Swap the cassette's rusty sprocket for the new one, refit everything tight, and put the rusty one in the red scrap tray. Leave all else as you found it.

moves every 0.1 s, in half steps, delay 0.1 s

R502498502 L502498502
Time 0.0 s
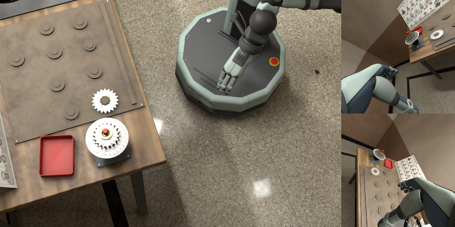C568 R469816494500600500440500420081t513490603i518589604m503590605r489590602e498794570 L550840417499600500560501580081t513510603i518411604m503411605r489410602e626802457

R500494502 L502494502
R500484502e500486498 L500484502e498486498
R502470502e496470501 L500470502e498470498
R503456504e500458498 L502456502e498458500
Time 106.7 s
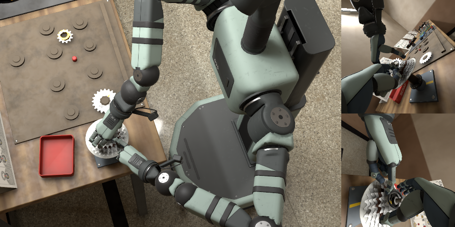C568 R461866381480597514439499421073t513496604i518582605m503582605r489583602e494781451 L473874368461587530569549447000t527435579i524408602m504466554r492468549e564823302

hold
R500498502 Li500502501
Li499504501
hold
hold
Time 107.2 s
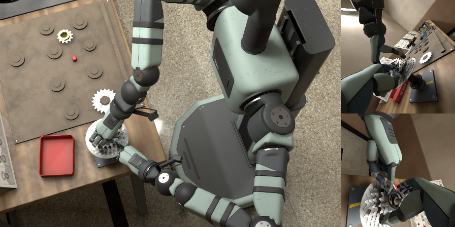C568 R461866381480597514439499421073t513496604i518582605m503582605r489583602e494781451 L473874368461587530569549447000t527435579i524408603m504466554r492468549e564823302

Li500502500
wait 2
Rt500505500i500497500m500497500r500497500
Rt500506500i500495500m500495500r500495500
Rt500506500r500495500
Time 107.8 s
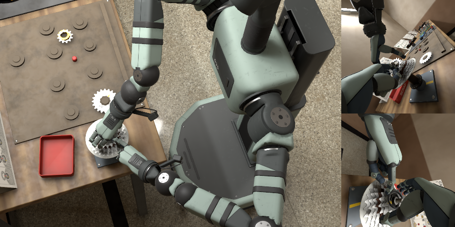C568 R461866381480597514439499421072t513497604i518581605m503582605r489582602e494781451 L473874368461587530569549447000t527435579i524408602m504466554r492468549e564823302

Rt499506500i500496500m500495500r500495500
Rt499506500i500495500m500495500r500495500
Rt500506500m500495500r500495500
Rt500505500i500495500m500495500r500495500
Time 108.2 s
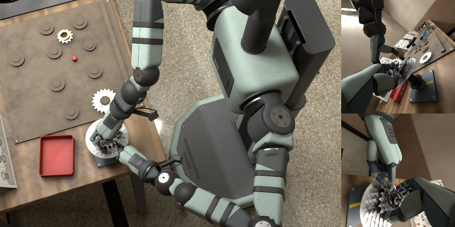C568 R461866381480597514439499421056t512506604i518575605m503575605r489575602e494781451 L473874368461587530569549447000t527435579i524408602m504466554r492468549e564823302

Rt500501500i500499500m500499500r500495500
Rt500505500i500498500m500499500
Rt500506500i500498500
Ri500497500m500498500r500498500
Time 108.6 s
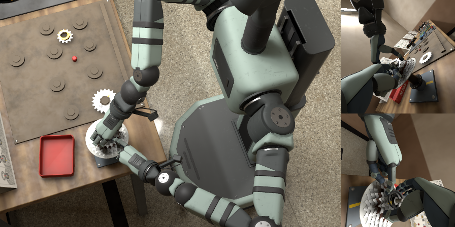C568 R461866381480597513439499421055t513506604i518574605m503574605r490570602e494781451 L473874368461587530569549447000t527435579i524408602m504466554r492468549e564823302

Rt500506500i500496500m500497499 Li499503502
hold
Li500502501
hold
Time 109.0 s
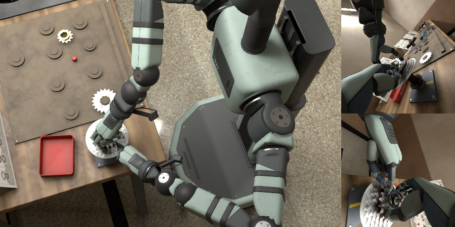C568 R461866381480597514439499421054t512508604i518573605m503575605r490568602e494781451 L473874368461587530569549447000t527435579i524408602m504466554r492468549e564823302

hold
L501498504
L501494504
L501490504
L502490502
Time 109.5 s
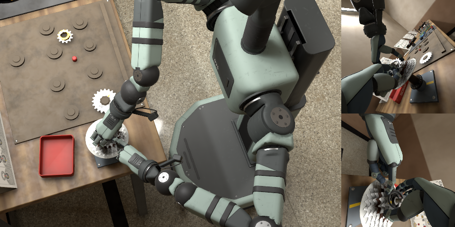C568 R461866381480597514439499421053t512508604i518573605m503573605r490568602e494781451 L473873368462588529569548446000t527435579i524409603m504466554r492468549e564823302

L506490499
L509490494i500499499
L524488484i500498499
L540486471
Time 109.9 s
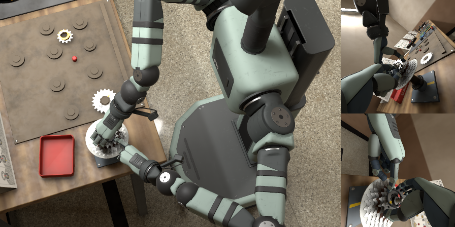C568 R461866381480597514439499421052t512508604i518573605m503572605r490568602e494781451 L475871367462588529569548446000t527435579i524409602m504466554r492468549e566823302

L554482461
L562482456
Rt501506500i499495500m500499501r500499500 L555484463
L542488473
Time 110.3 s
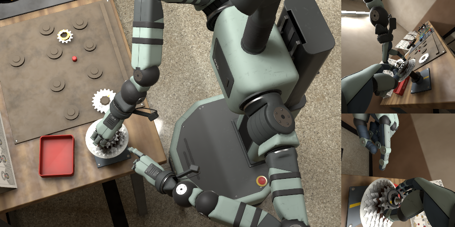C568 R461866381480597514439499421051t512508604i518573605m503572605r490568602e494781451 L488868357461587529569548447000t527435579i524408602m504466554r492468549e587829302

L522494486
hold
R500498502 L500498502
hold
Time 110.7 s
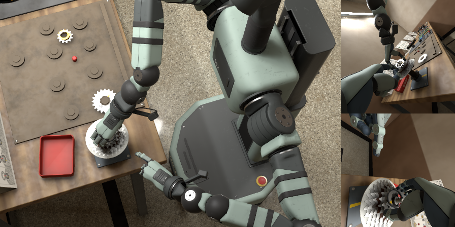C568 R461866381480597514439499421051t513508605i517572605m503571606r490567602e494781451 L490867355462588529569548446000t527435579i524408602m504466554r492468549e590831303

Rt500505500i500497500
Rt500502500i500499500
Rt500499500i500501500
Rm500501500r500501500
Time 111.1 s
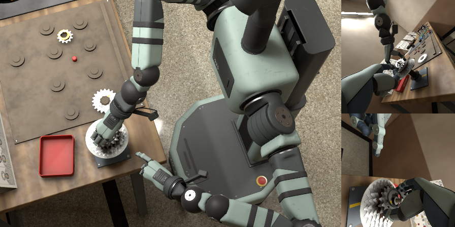C568 R461866381480597514439499421052t513507605i517573605m503571606r490567602e494781451 L490867355462588529569548446000t527435579i524408602m504466554r492468549e591831303

Rt500499500i500501500m500502500r500502500
Rt500499500i500501500
Rt500497500i500504500m500504500r500504500
Rt500493500i500506500m500507500r500509500
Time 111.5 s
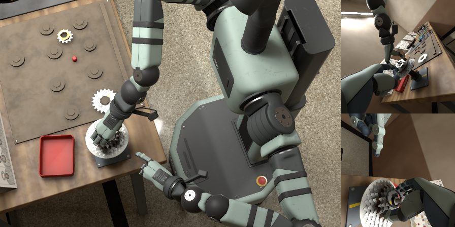C568 R461866381480597513439499421056t513506605i517575605m503573606r490570602e494781451 L490867355462588529569548446000t527435579i524408602m504466554r492468549e591831303

Rt500491500i500509500m500509500r500513500
Ri500505500
hold
hold
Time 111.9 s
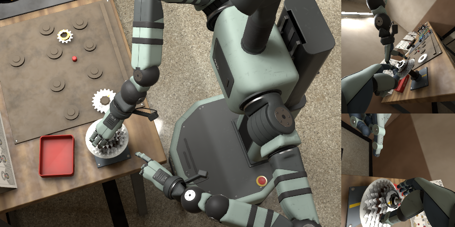C568 R461866381480597514439499421072t512497605i518582605m503582606r489582602e494781451 L490867355462588529569548446000t527435579i524408602m504466554r492468549e591831303

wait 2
R497482507
R493468507
R495474507
hold
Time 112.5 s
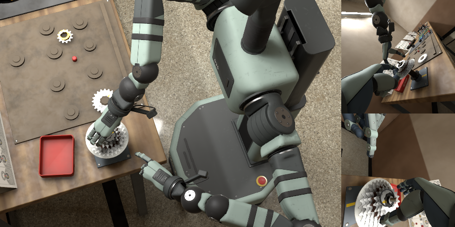C568 R460862381480597513439498421073t512496605i518582605m503582606r489583602e495779453 L490867355462588529569548446000t527435579i524408602m504466554r492468549e590831303

hold
hold
hold
R504498501498490498500
R507498503497480496500
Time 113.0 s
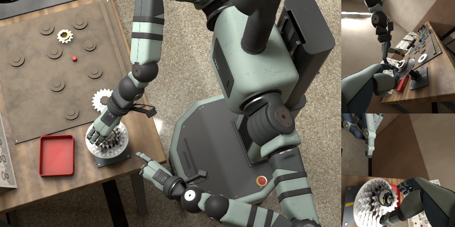C568 R459862382480597514439499421073t512496605i518582605m503582606r489583602e495779453 L490867354462588529569548446000t527435579i524408602m504466554r492468549e591831303

R505500505495472497500
R505500503495466495500
R507500503495464493500
R507500503495466495500
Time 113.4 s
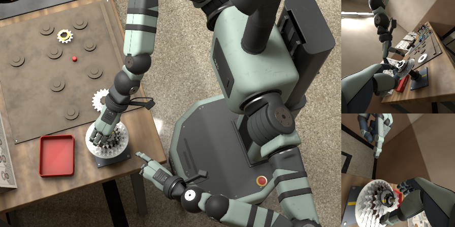C568 R461862381482598506459498409073t512496605i518582605m503582606r489583602e490780462 L490867355462588529569548446000t527435579i524408602m504466554r492468549e590831303

R505500503495472495500
R503502504495480497500
R502510502498488498500
R502518502
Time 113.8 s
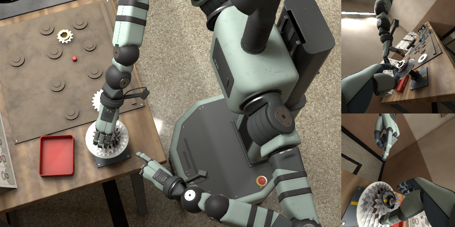C568 R461863381484599500477496403073t512496605i518582605m503582606r489583602e487783467 L490867355462588529569548446000t527435579i524408602m504466554r492468549e591831303

R500518502
R500514502
R500506502
hold
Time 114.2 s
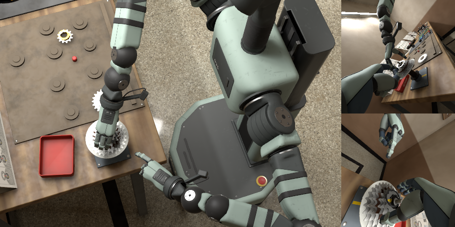C568 R461866381484599500478496402073t512496605i518582605m503582606r489583602e485785466 L490867354462588529569548446000t527435579i524408602m504466554r492468549e591831303

R501498504
hold
Rt500502500i500498500m500499500r500498500
Rt500505500i500495500m500496500r500495500
Ri500495500
Rt500504500i500495500m500495500r500495500
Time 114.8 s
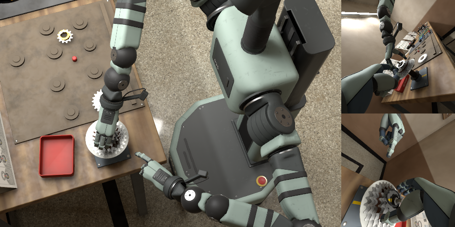C568 R461866381484599500478496402065t513500605i517578605m503579606r490579602e485785466 L490867355462588529569548446000t527435579i524408602m504466554r492468549e591831303

Rt500504500i500495500m500495500r500495500
Rt500504500i500495500m500495500r500495500
Rt500504500i500495500m500495500r500495500
Rt500504500i500495500m500495500r500495500
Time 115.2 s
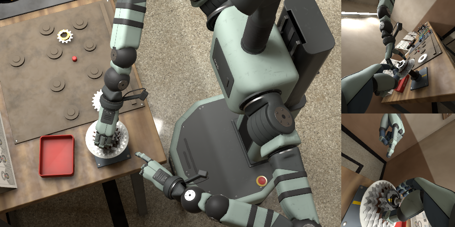C568 R461866381484599500478496402056t513504605i517572605m503574606r490573602e485785466 L490867355462588529569548446000t527435579i524408602m504466554r492468549e591831303

Rt500501500i500499500m500500499r500495500
Rt500505500i500498500m500500499
Rt500506500
Ri500497500m500498500r500499500
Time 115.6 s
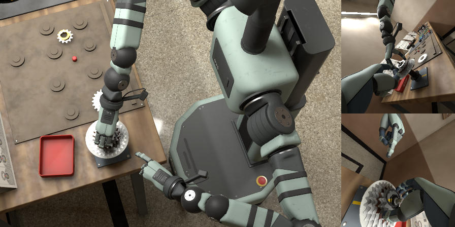C568 R461866381484599500478496402055t513505605i517572605m503574605r489569602e485785466 L490867355462588529569548446000t527435579i524408602m504466554r492468549e591831303

Rt499506500i500496500m500497500
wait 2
R500496502499500492500
R498492502497500484500
R499490504495500481500
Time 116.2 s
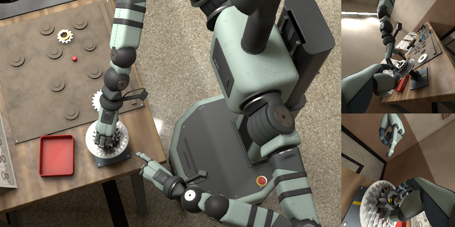C568 R461866381486599500478497402055t513505605i518571605m503574605r489569602e485785466 L490867354462588529569548446000t527435579i524408602m504466554r492468549e591831303

R499490504494500479500
R497490505494500477500
R496490503496500476500
R496490503497500480500
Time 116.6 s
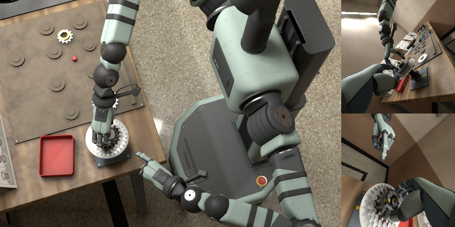C568 R461864381505600496478497403055t513505605i518571605m503574605r489569602e481789470 L490867355462588529569548446000t527435579i524408602m504466554r492468549e591831303

R498492502495500485500
hold
R501496504
hold
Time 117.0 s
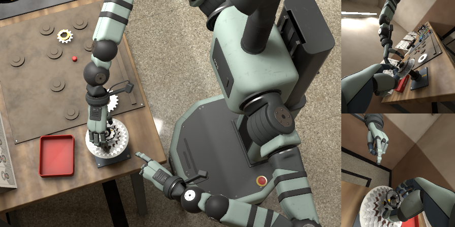C568 R460863381514599494477497403055t513505605i518571605m503574605r489569602e480791471 L490867355462588529569548446000t527435579i524408602m504466554r492468549e591831303

hold
R506500501500500498500
R510500498
R514500498
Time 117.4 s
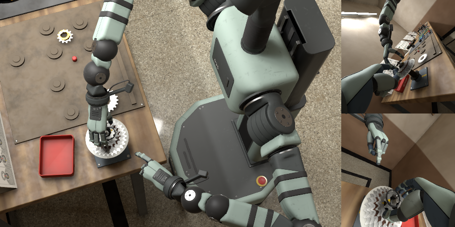C568 R461863381515599494477497403055t513505605i518571605m503574605r489569602e480791471 L490867355462588529569548446000t527435579i524408602m504466554r492468549e591831303

R512498500
R508498501
hold
hold
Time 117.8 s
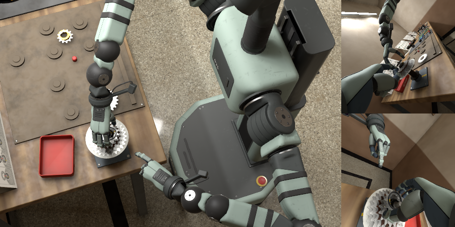C568 R463863380515599494477497403055t513505605i518571605m503574605r489569602e480790471 L490867355462588529569548446000t527435579i524408602m504466554r492468549e591831303

hold
hold
R504498501
hold
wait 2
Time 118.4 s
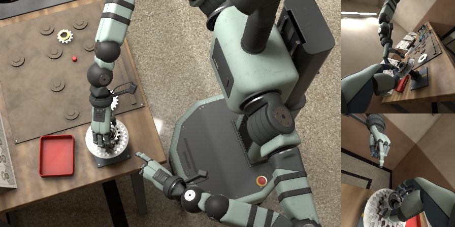C568 R463863380515599494477497403055t513505605i518571605m503574605r489569602e480790471 L490867355462588529569548446000t527435579i524408602m504466554r492468549e591831303

R497496505
R493490505
R495474505e501498504
R497462507
R484464517500500502500
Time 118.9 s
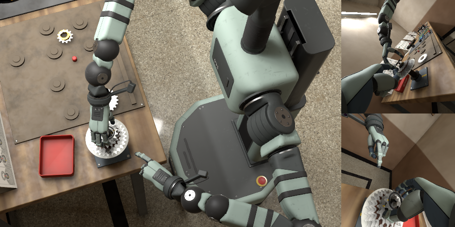C568 R462861381515599494477497403055t513505605i518571605m503574605r489569602e481790472 L490867355462588529569548446000t527435579i524408602m504466554r492468549e591831303

R468474529
R450484545500500502500
R438494553500500502500
R434502555500500502500
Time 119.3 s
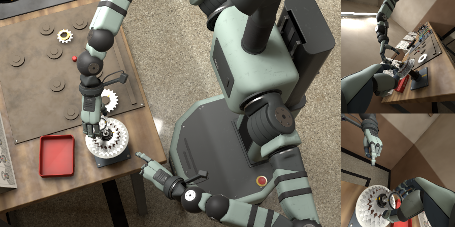C568 R453855388514599494477497403055t513505605i518571605m503574605r489569602e481789477 L490867355462588529569548446000t527435579i524408602m504466554r492468549e591831303

R436508555500500502500
R438520553501500504500
R443536548
R454556542
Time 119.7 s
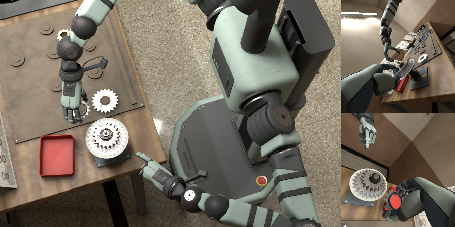C568 R439858399512599494477497403055t513505605i518571605m503573605r489569602e479793481 L490867355462588529569548446000t527435579i524408602m504466554r492468549e591831303

R463566534
R468574529
R472572525
R477562522
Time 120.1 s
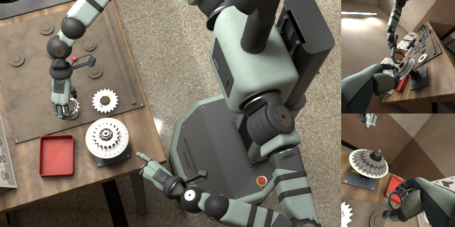C568 R430874406512599495477498403055t513505605i518571605m503573605r489569602e474802481 L490867355462588529569548446000t527435579i524408602m504466554r492468549e591831303

R484546517
R492524511
R499506504
hold
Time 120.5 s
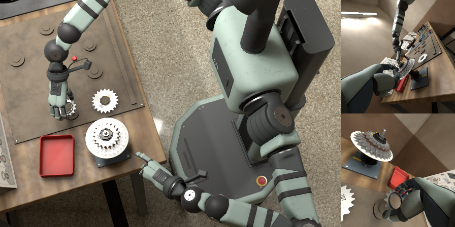C568 R427882409512599495477498403055t513505605i518571605m503573605r489569602e473806481 L490867355462588529569548446000t527435579i524408602m504466554r492468549e591832303

hold
hold
R507518507
R512536510e493524509
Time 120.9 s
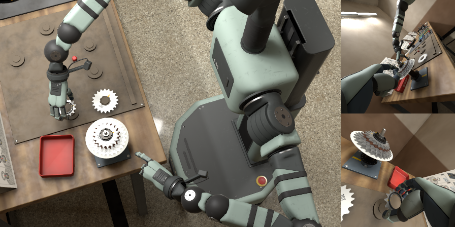C568 R428884409512599495477498403055t513505605i518571605m503573605r489569602e472807481 L490867355462588529569548446000t527435579i524408602m504466554r492468549e591831303

R510538511
R508534509
R505528505
R503524504
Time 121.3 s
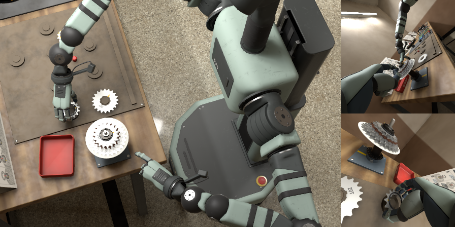C568 R429892410512599495477498403055t513505605i518571605m503573605r489569602e471811482 L490867355462588529569548446000t527435579i524408602m504466554r492468549e591832303

R502516502
R502512502
hold
hold
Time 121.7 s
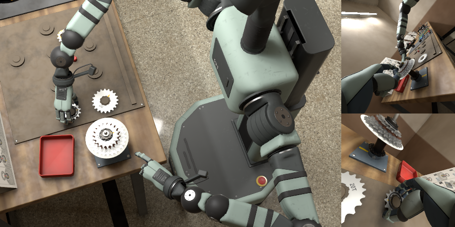C568 R429895410512599495477498403055t513505605i518571605m503573605r489569602e471813482 L490867355462588529569548446000t527435579i524408602m504466554r492468549e591832303

hold
R502500502
R502502502
hold
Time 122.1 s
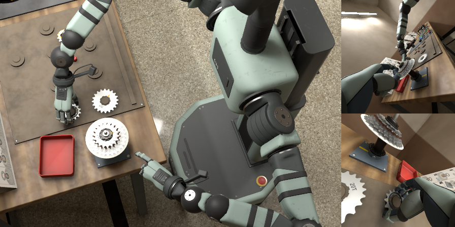C568 R429895410512599495477498403055t513505605i518571605m503573605r489569602e471813482 L490867355462588529569548446000t527435579i524408602m504466554r492468549e591832303

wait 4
R502502502
hold
hold
Rt500505500i499498500m500499500
Rt500502500i500499500r500499500
Rt500499500i500501500m500501500r500501500
hold
Rt500499500i500501500m500502500r500502500
Rt500499500i500502500
Rt500496500i500503500m500504500r500503500
Rt500492500i500508500m500508500r500509500
Rt500490500i500509500m500510500r500511500
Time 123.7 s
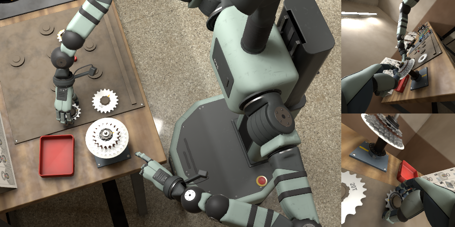C568 R429895410512599495477498403060t512502604i518574605m503576605r489572602e471813482 L490867355462588529569548446000t527435579i524408602m504466554r492468549e591832303

Rt500491499m500510500
Rt500498500
Rt500502500m501504500
Rm501500500
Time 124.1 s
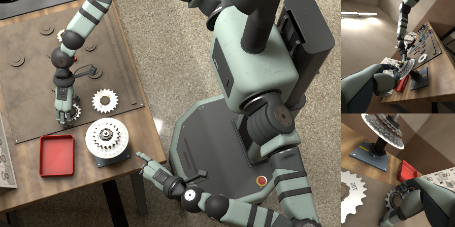C568 R429895410512599495477497403078t512494604i518582605m503587605r489582602e471813482 L490867355462588529569548446000t527435579i524408602m504466554r492468549e591832303

Rt500506501i500497500m500497500
Rt500506502i500496501m500496501
Rt500506501m500496501
hold
hold
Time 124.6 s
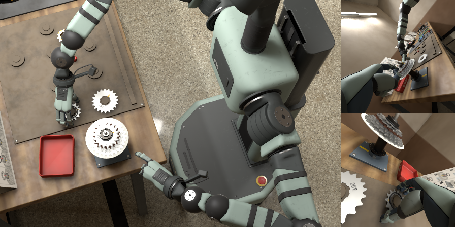C568 R429895410512599495477498403069t513499606i518579606m504584605r489582602e471813482 L490867355462588529569548446000t527435579i524408602m504466554r492468549e591832303

Rm500498500
R500496502
R500474502
R502448502498502500500
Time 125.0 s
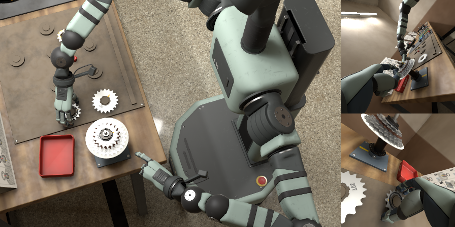C568 R429893410512599495477498403066t513501605i518578606m504582606r489582602e471812482 L490867355462588529569548446000t527435579i524408602m504466554r492468549e591832303

R510430496500512502500t500498500i500502500m500501500r500501500
R516420489505522505500t500494500i500505500m500503500r500503500 L502498502500500500500
R522412484508534509500t500492499i500507499m500504500r500504500 L502498502
R529404477508540511500t500493499
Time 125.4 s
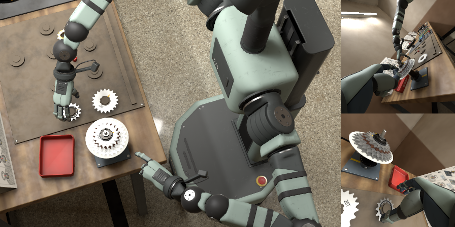C568 R431879408509600496466499406073t512498605i518582606m504584606r489584602e474803484 L490867355462588529569548446000t527435579i524408602m504466554r492468549e591832303

R539410467508542511500e537430478
R551422455508540509500e536438460
R564448443505524505500e530454449
R571470436e522470446
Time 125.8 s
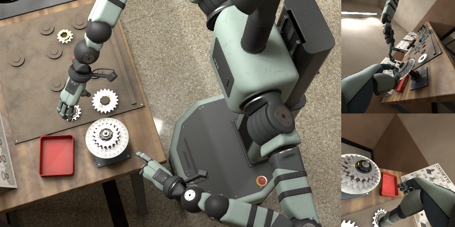C568 R440860400500600499440499420080t512493604i518586605m504586606r489586602e482787480 L490867355462588529569548446000t527435579i524408602m504466554r492468549e591831303

R573488436e517482445
R571496438e515488443
R559498450500500500500e512494451
R545498462
